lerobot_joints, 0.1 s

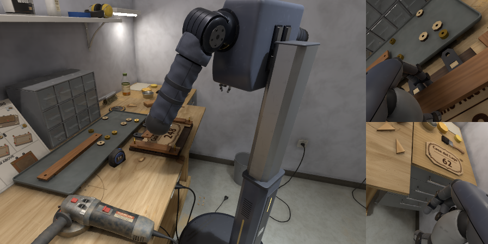R joints 39 85 -74 105 56 -23 27, 452 -431 162, 0 0 -100, 98 20 0, 18, tips 15 24 125, 15 69 126, 6 44 74, -9 40 66, -21 39 60. L joints 14 22 -51 108 -13 -96 83, 438 137 93, 0 1 -100, -82 -57 0, 38, tips 15 -20 124, 24 -73 126, 7 -73 125, -10 -43 56, -22 -42 51. Torso joints 940. Base. Camera -380 701 586, 66 -60 -45, -66 -75 4
{"right_j1.pos": 39.4, "right_j2.pos": 84.6, "right_j3.pos": -74.0, "right_j4.pos": 104.6, "right_j5.pos": 56.5, "right_j6.pos": -22.8, "right_j7.pos": 27.0, "right_grip.pos": 18, "right_thumb_x.pos": 15.2, "right_thumb_y.pos": 24.1, "right_thumb_z.pos": 124.5, "right_index_x.pos": 15.4, "right_index_y.pos": 69.5, "right_index_z.pos": 125.6, "right_middle_x.pos": 5.9, "right_middle_y.pos": 43.8, "right_middle_z.pos": 74.3, "right_ring_x.pos": -9.5, "right_ring_y.pos": 39.7, "right_ring_z.pos": 65.6, "right_little_x.pos": -21.3, "right_little_y.pos": 38.9, "right_little_z.pos": 59.9, "left_j1.pos": 13.5, "left_j2.pos": 22.0, "left_j3.pos": -50.9, "left_j4.pos": 107.8, "left_j5.pos": -12.7, "left_j6.pos": -96.2, "left_j7.pos": 83.5, "left_grip.pos": 40, "left_thumb_x.pos": 15.4, "left_thumb_y.pos": -20.2, "left_thumb_z.pos": 124.3, "left_index_x.pos": 24.2, "left_index_y.pos": -73.2, "left_index_z.pos": 125.5, "left_middle_x.pos": 7.1, "left_middle_y.pos": -73.3, "left_middle_z.pos": 125.1, "left_ring_x.pos": -10.0, "left_ring_y.pos": -43.2, "left_ring_z.pos": 55.8, "left_little_x.pos": -21.8, "left_little_y.pos": -41.5, "left_little_z.pos": 50.6, "t1.pos": 940.5, "forward.pos": 0.0, "left.pos": 0.0, "turn_left.pos": 0.0}

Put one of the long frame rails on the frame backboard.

{"right_j1.pos": 39.4, "right_j2.pos": 84.6, "right_j3.pos": -74.0, "right_j4.pos": 104.6, "right_j5.pos": 56.5, "right_j6.pos": -22.9, "right_j7.pos": 27.0, "right_grip.pos": 18, "right_thumb_x.pos": 15.0, "right_thumb_y.pos": 24.5, "right_thumb_z.pos": 124.6, "right_index_x.pos": 15.0, "right_index_y.pos": 68.9, "right_index_z.pos": 125.6, "right_middle_x.pos": 5.9, "right_middle_y.pos": 43.9, "right_middle_z.pos": 74.6, "right_ring_x.pos": -9.5, "right_ring_y.pos": 39.7, "right_ring_z.pos": 65.6, "right_little_x.pos": -20.9, "right_little_y.pos": 39.0, "right_little_z.pos": 59.1, "left_j1.pos": 14.0, "left_j2.pos": 22.6, "left_j3.pos": -50.0, "left_j4.pos": 107.2, "left_j5.pos": -12.0, "left_j6.pos": -94.9, "left_j7.pos": 83.1, "left_grip.pos": 24, "left_thumb_x.pos": 17.9, "left_thumb_y.pos": -48.5, "left_thumb_z.pos": 115.6, "left_index_x.pos": 22.5, "left_index_y.pos": -58.0, "left_index_z.pos": 121.7, "left_middle_x.pos": 6.2, "left_middle_y.pos": -58.0, "left_middle_z.pos": 120.2, "left_ring_x.pos": -10.3, "left_ring_y.pos": -42.6, "left_ring_z.pos": 56.1, "left_little_x.pos": -21.2, "left_little_y.pos": -41.1, "left_little_z.pos": 51.5, "t1.pos": 940.5, "forward.pos": 0.0, "left.pos": 0.0, "turn_left.pos": 0.0}
